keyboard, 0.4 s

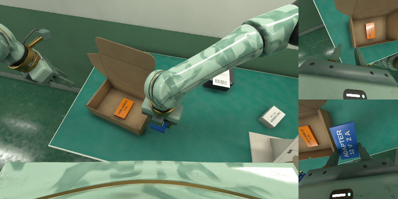R 38 465 173, 1 100 0, 93 -1 -36, 54. L -294 392 302, 25 94 23, 68 -1 -74, 40. Base. Camera 594, 0 87 49, 100 0 0

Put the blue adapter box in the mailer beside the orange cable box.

R> a74 w46 e3 x11
